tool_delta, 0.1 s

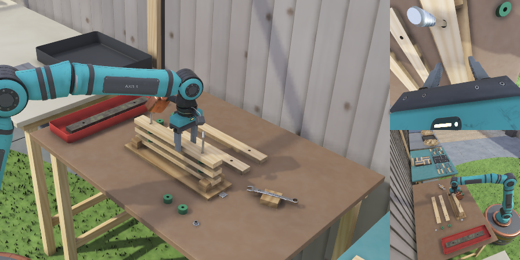R -3 933 1473, 0 100 0, -71 0 -71, 63. Camera 1052, 2 51 86, 100 -3 0

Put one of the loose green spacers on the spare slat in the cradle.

R500500492
